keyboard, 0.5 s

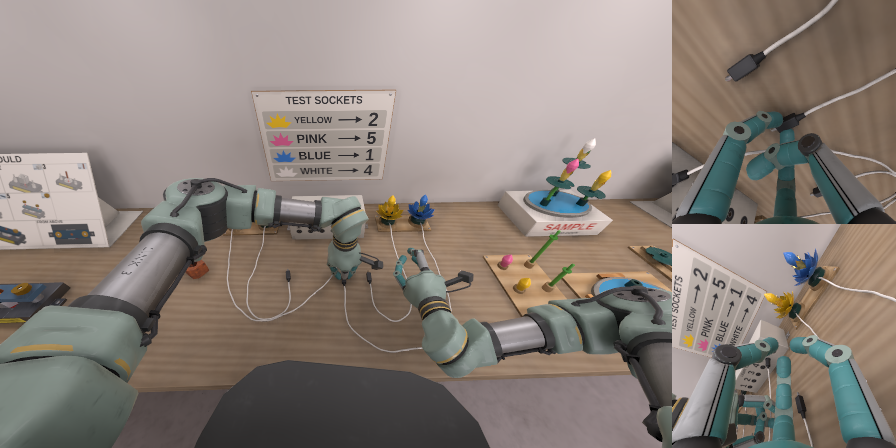R 196 476 391, -3 16 99, 1 99 -16, 17, tips 0 -16 146, 14 8 146, -14 8 146. L 21 561 393, 0 100 5, 3 5 -100, 19, tips 0 -29 102, 12 -3 148, -11 -2 148. Base. Head 5 42. Camera 1438, 0 67 74, 100 0 0

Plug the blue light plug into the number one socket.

R> a5 z23 thumb 0 -12 -1 index 11 6 -1 middle -10 5 0 L> a17 r36 w11 l13 x15
